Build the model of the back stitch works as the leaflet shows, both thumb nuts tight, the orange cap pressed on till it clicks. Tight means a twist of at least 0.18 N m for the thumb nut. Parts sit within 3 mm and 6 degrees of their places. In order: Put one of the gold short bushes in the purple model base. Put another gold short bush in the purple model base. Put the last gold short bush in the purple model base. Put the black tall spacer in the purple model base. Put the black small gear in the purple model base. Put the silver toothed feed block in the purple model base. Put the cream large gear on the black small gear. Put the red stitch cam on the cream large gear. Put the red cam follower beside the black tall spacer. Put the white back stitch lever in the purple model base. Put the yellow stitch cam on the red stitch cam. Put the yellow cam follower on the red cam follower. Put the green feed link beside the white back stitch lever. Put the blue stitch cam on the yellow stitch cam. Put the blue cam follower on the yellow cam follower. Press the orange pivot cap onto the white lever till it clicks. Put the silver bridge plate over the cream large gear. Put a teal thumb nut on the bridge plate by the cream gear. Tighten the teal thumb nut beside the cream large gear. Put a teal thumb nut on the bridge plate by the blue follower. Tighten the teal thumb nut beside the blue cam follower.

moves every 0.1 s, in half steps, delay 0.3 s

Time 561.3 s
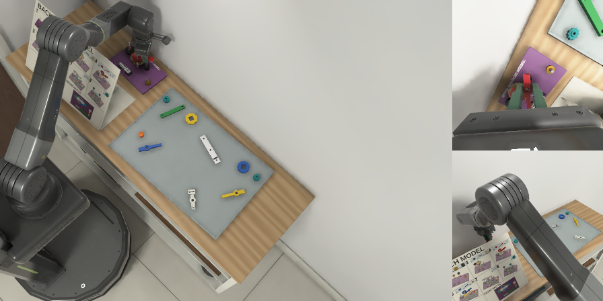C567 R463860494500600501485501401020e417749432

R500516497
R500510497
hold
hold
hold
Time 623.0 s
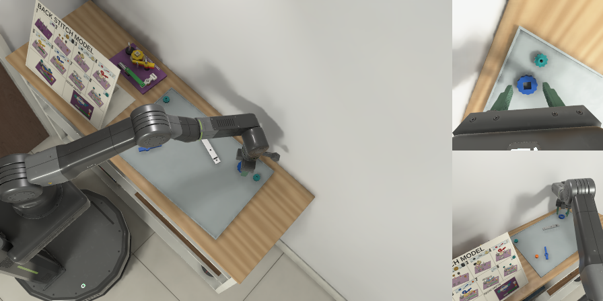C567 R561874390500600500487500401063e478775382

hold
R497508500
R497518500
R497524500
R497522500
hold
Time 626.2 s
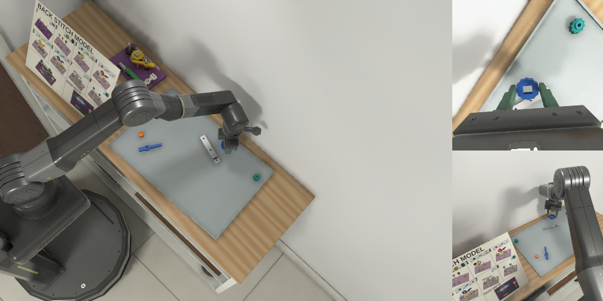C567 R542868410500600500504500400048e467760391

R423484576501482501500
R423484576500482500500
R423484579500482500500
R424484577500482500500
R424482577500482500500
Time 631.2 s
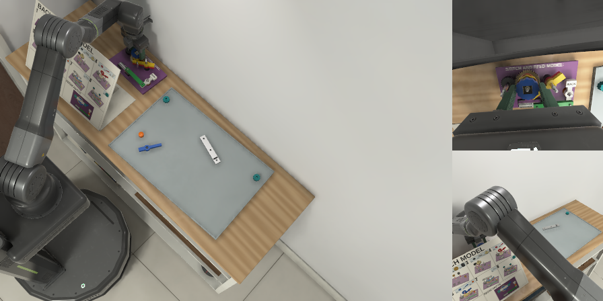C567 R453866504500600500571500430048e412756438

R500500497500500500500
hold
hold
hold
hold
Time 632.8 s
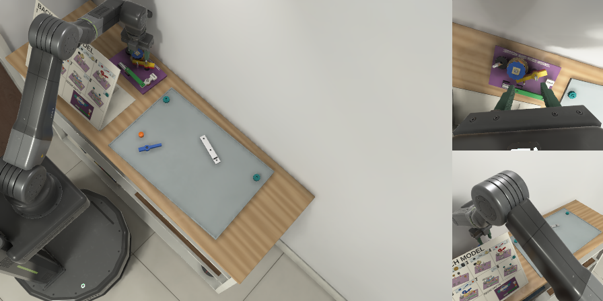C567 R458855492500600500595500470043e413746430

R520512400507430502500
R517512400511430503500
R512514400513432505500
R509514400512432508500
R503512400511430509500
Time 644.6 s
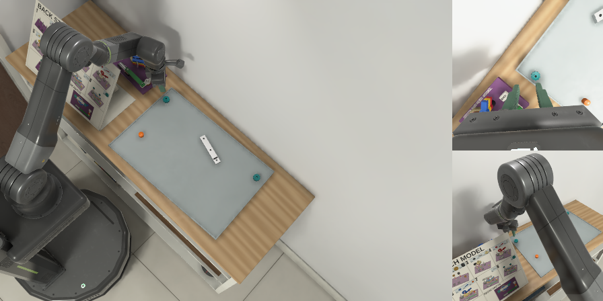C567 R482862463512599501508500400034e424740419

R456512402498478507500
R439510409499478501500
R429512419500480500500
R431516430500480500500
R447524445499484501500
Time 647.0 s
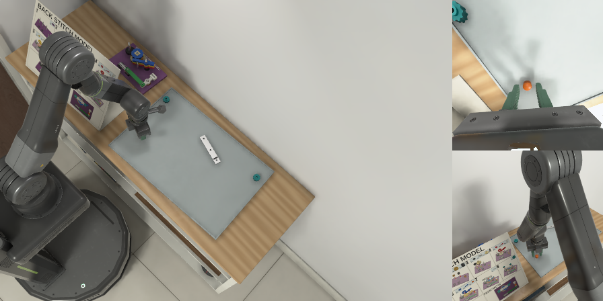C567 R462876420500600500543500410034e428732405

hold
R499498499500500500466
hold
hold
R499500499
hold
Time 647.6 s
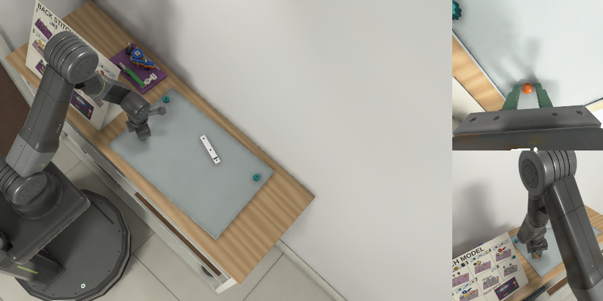C567 R462879420500600500543500410034e430734408

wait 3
R500486500
R505472506500498500500
R523464525500494500500
R543462544500490500500
R558470561500488500500
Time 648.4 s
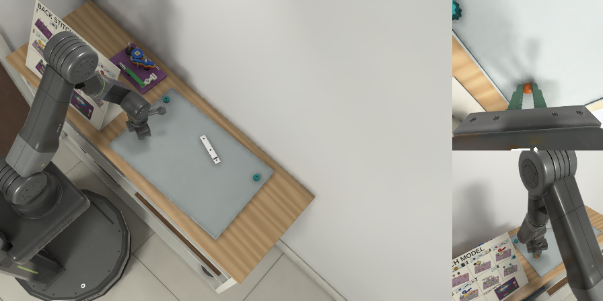C567 R462878420500600500543500410019e429734407

R566480570501488499500
R567486577501488499500
R561488582500486500500
R548488589500486500500
R530486595501486499500
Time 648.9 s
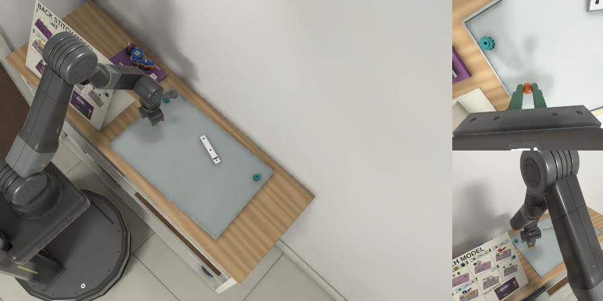C567 R474870433500600500550500414019e430734407

R497484595501486499500
R465486589501488499500
R438488578501488499500
R423490564500486500500
R425496555501488501500
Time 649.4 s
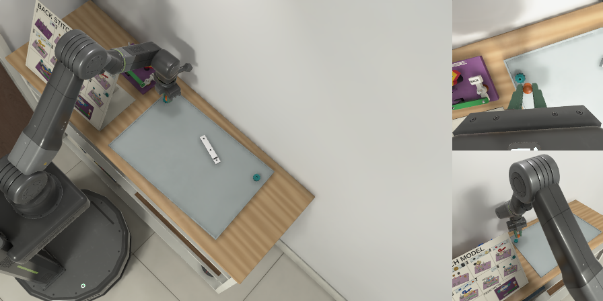C567 R485866458500600499561500421019e432743417

R434506547501490501500
R456516529
R478520512500496500500
R493514501
R499504499
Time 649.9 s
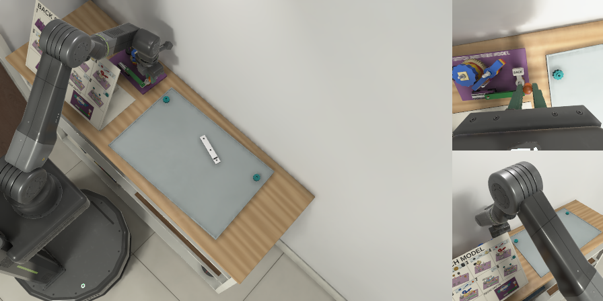C567 R467865475500600500570500428019e421744425

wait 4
R500498497
hold
hold
R500498497
hold
hold
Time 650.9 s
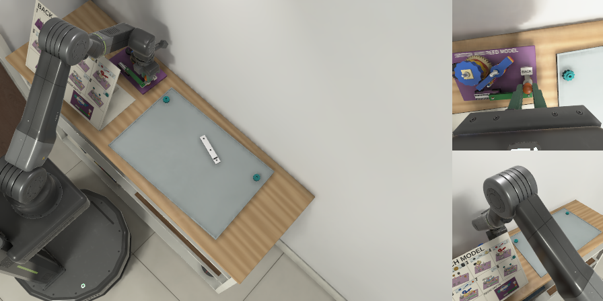C567 R464869477500600500571500430019e420746427

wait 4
R500500500
R500504500
R499510499
R500514497
R500510497
hold
hold
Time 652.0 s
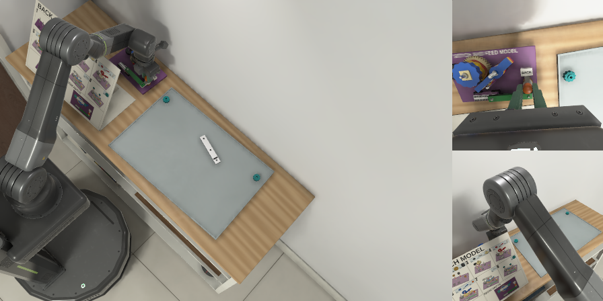C567 R464870477500600500571500430019e420746428

R499502499
R499506499
R499508499
R500506497
R500510497
R500512497
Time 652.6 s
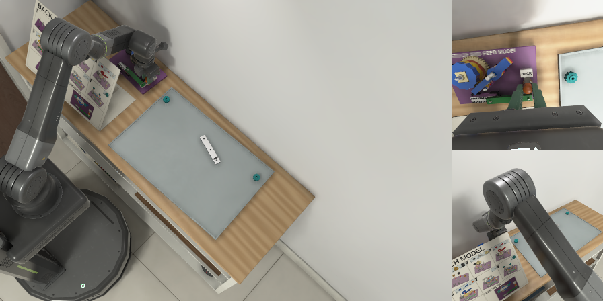C567 R464872477500600500571500430019e421748428

R499512499
hold
hold
R499506499
R499500499
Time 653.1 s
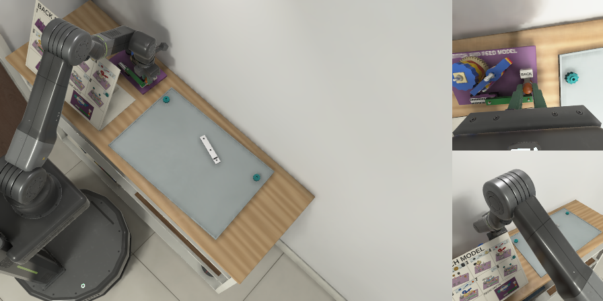C567 R465872477500600500571500430019e421748429

R499496499
R499494499
R499492499
hold
hold
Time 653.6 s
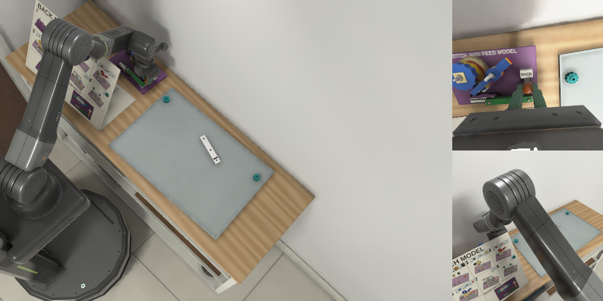C567 R465872477500600499571500430019e421748429

R499494499
R499496499501500501510
R499498499501500501509
hold
R500498497
hold
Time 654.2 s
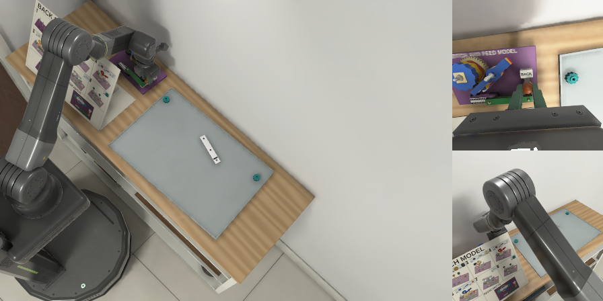C567 R465872477500600500571500430022e421748428

hold
hold
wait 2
R499486499
R502470496500498500500
R521456484501488499500
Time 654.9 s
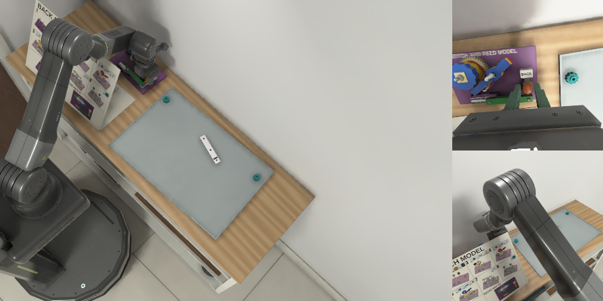C567 R465872477499600500571500430028e421748428

R542454469500474500508
R562470455500466500500
R572492445500464500500
R572504434500464500500
R568506429500464500500
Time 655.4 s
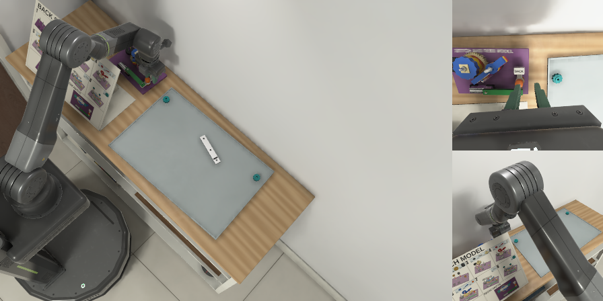C567 R471863473500600500580500440028e422743424

R566504427499462499500
R563504426500462497500
R563506426501464499500
R561506425500464500500
R561506425499462499500
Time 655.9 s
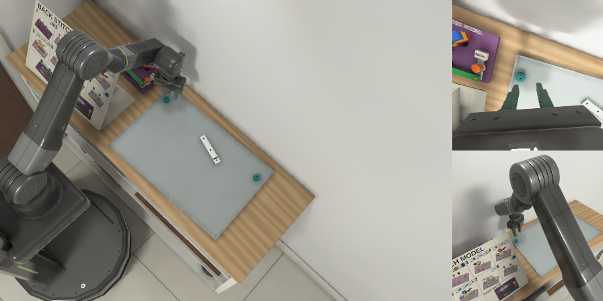C567 R490865455500600500596500471036e434743416

R561504425499462499500
R560504423500464500500
R560506423500464500500
R560506423499464499500
R559506425499462499500
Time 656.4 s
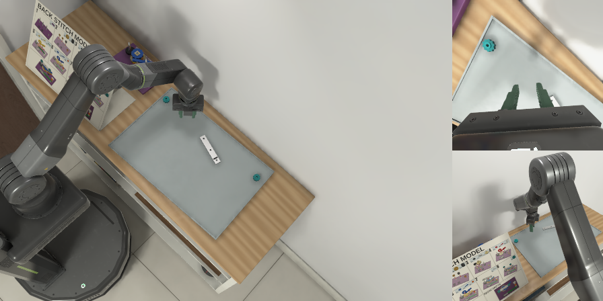C567 R507866435500600500600500505036e445744406

R557508426501462499500
R554512429500466500500
R544520444499472499500
R529524463499480499500
R514520482500490500500
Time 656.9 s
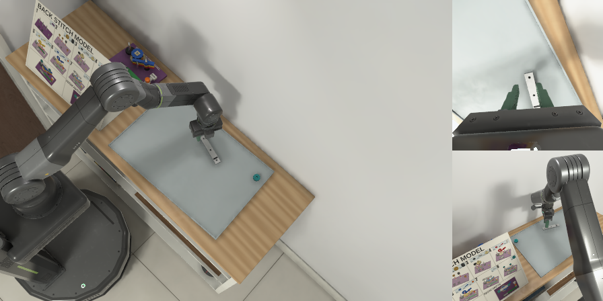C567 R523869414500600501592500539036e456748396

R502512496
R497506500
hold
hold
hold
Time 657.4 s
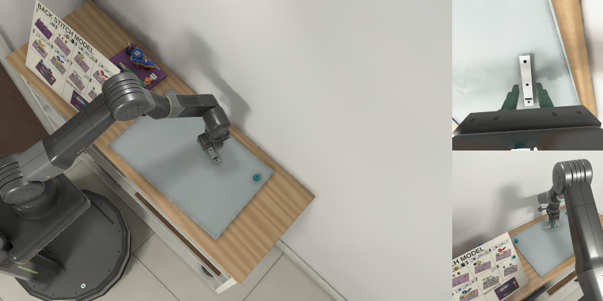C567 R529874407499600500586501550036e462753392

hold
R496496501
hold
R496498501
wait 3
R497508500
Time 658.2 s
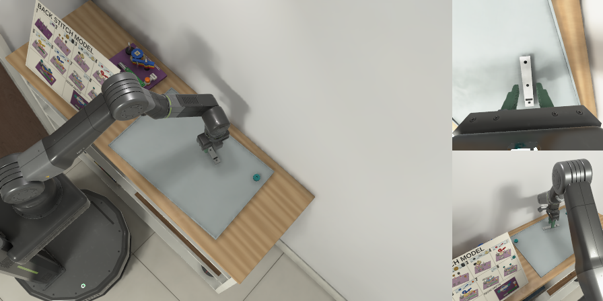C567 R529874407499600500586501550036e462753392

R496518501
R496522501
R499518501
R497510500
R497502500
hold
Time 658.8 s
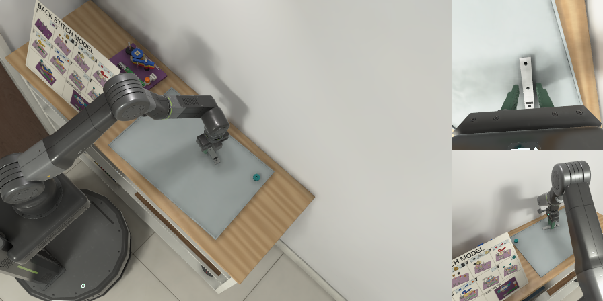C567 R528878408499600500586501550036e463755393

R497498500501500499464
hold
hold
hold
hold
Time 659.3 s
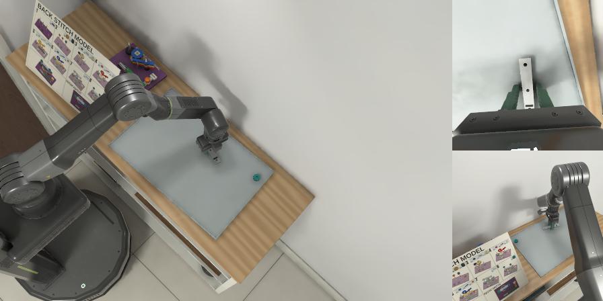C567 R528879408500600500586500550036e463756393

hold
hold
hold
R497484503499504499500
R493472507499512499500
R476460527500530500500
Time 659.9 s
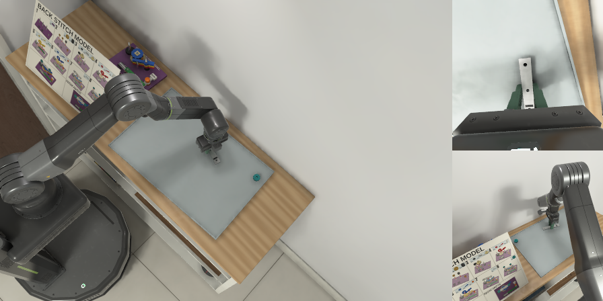C567 R528879408500600501586500550022e463756393

R460456548500548500500
R445462567499560501500
R436474575500566503500
R434480579500570500500
R434480582500570500500
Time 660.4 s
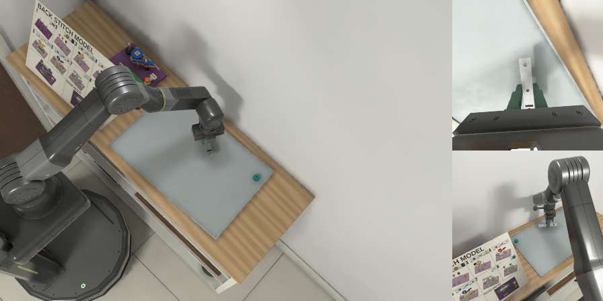C567 R523871415501600500597500525022e458750395

R431482582500570500500
R433482580500570500500
R433482580501570501500
R434484582503570500500
R434482582501570499500
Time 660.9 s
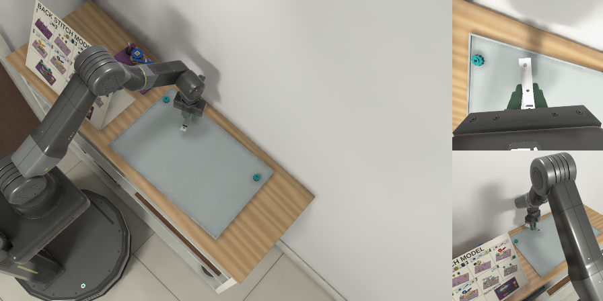C567 R505866437500600499592500461022e445745405

R433482580500570500500
R433482580501570501500
R434484579501570501500
R435482581500570500500
R433482580500570500500
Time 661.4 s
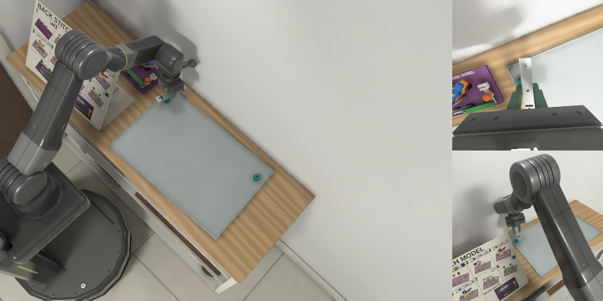C567 R487861460500600500548499412022e433742415

R433482580501570501500
R435484581501570501500
R437484579500570500500
R436486578500568500500
R440490571501564499500
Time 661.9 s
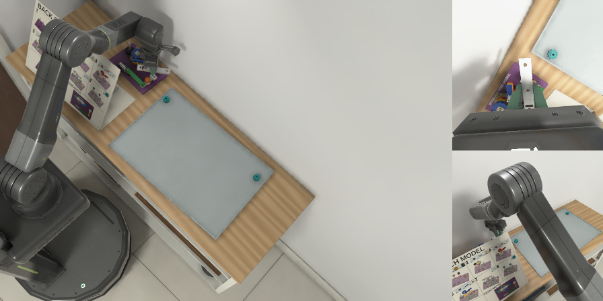C567 R470857483500600500484500401022e422744424

R448500561501556499500
R466512540501538501500
R485518516501518501500
R497512503
hold
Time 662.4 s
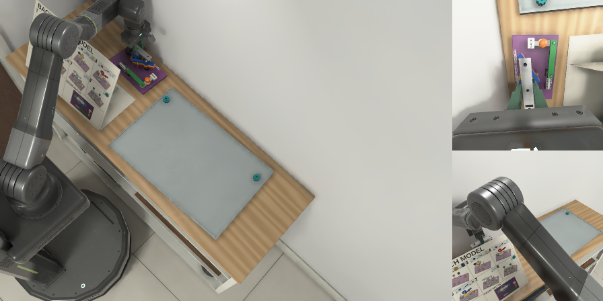C567 R454856502500600499433500426022e412749434

R500498497
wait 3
R502498496
R503498494
hold
hold
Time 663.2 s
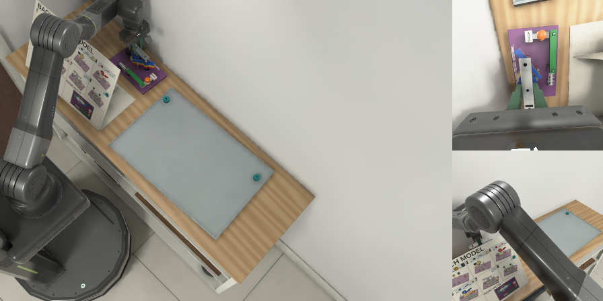C567 R453858504500600500430500429022e412752436

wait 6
R500500497
R500504500500502500500
R499512499
R500516497
R500510497
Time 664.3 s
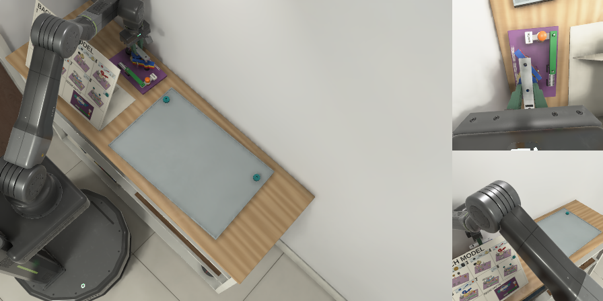C567 R454859503500600500430500429022e412752436

hold
hold
R500504497
R500510497
R500512497
R500510497501500499510
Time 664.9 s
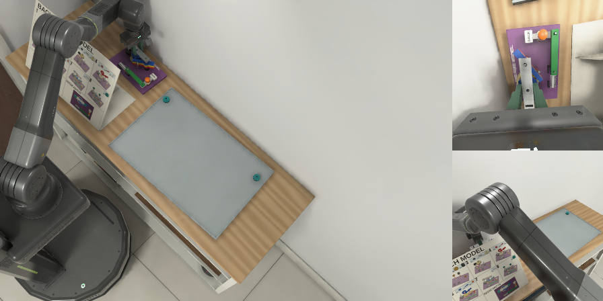C567 R454861503500600500429500429022e412753437

R500506497500500500509
R500502497500500500500
R500500497
hold
hold
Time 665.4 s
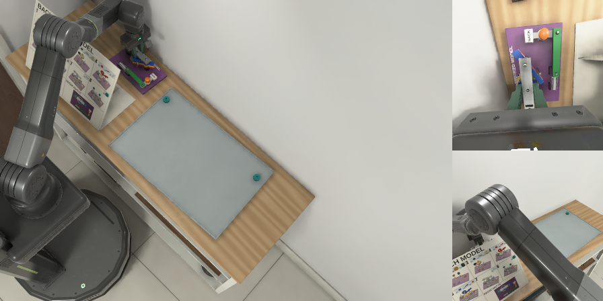C567 R454864503500600500429500429025e412755438

hold
hold
R500484497
R503470494500496500500
R520462474500482500500
R539462454500466500511
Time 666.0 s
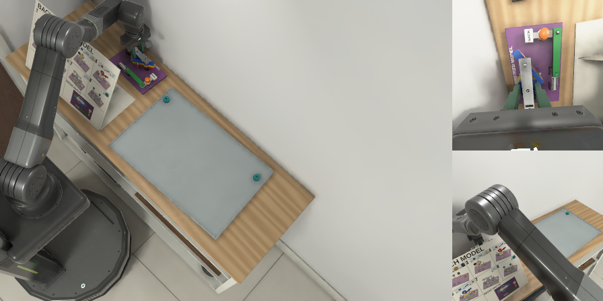C567 R454864503500600500429500429031e412755438

R557474435501456501500
R566490427500450500500
R572502421500448500500
R570506420500448500500
R570506420500448500500
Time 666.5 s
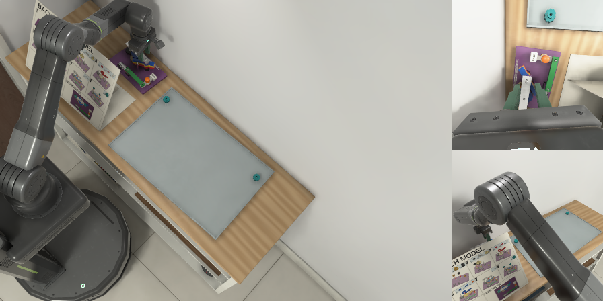C567 R463857493500600500451500413031e416748431

R570504420500448500500
R570506420499448499500
R572506421499448499500
R572506421500448500500
R573506423500448500500
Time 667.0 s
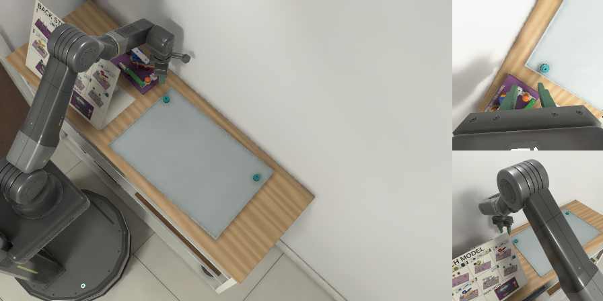C567 R482858471499600500498500400042e427744421

R573506423500448500500
R573506423499448499500
R573506423499448499500
R571506424500446500500
R573506423501446499500
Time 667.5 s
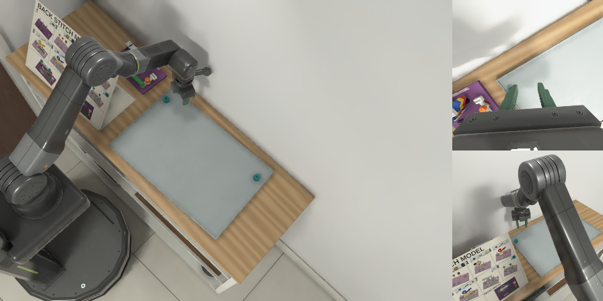C567 R502860450499600500545501411042e439744412

R574506424500448497500
R573506425499448499500
R574504427500448500500
R574506427500448500500
R574506427499448499500
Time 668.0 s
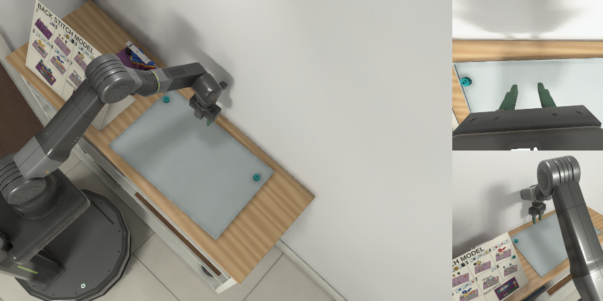C567 R523863429500600500583500444042e452748402

R574506427499448499500
R574504427501448499500
R574506427501448499500
R574506427499448499500
R574506427499448499500
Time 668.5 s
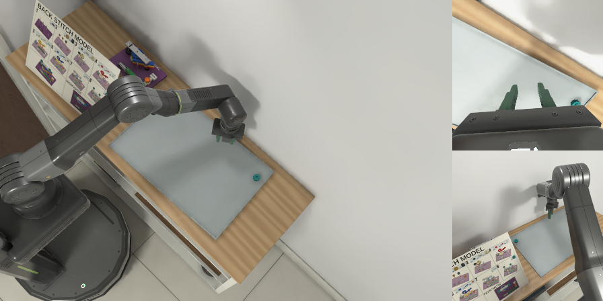C567 R543864409499600500599501490042e465757392

R574506430501448499500
R571508432501450499500
R564512436499454499500
R546520453499464499500
R530524470500476497500
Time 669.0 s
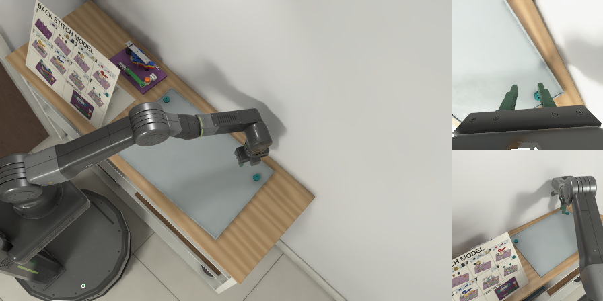C567 R564867389499600501593500538042e477772382

R513520485500488497500
R503512494500496500500
hold
hold
hold
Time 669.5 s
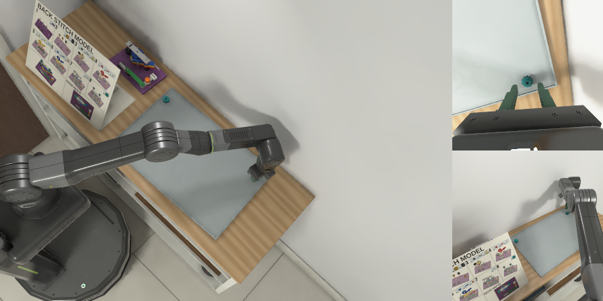C567 R574872380500600500581500559042e484789376

hold
hold
R496498501
R493498504
hold
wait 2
